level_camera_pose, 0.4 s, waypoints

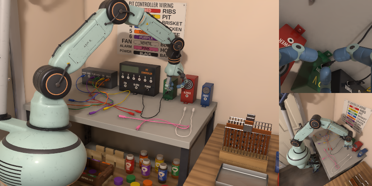R 195 431 1481, 9 96 26, -99 5 15, 26, tips 0 -21 133, 18 11 133, -18 10 133. Base. Camera 529, 1 30 95, 100 -4 0
R549608620509596526401505515026t500500500i500500500m500500500 B500500500

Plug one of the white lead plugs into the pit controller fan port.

R561620606513599497404514526026i501500499m499500499
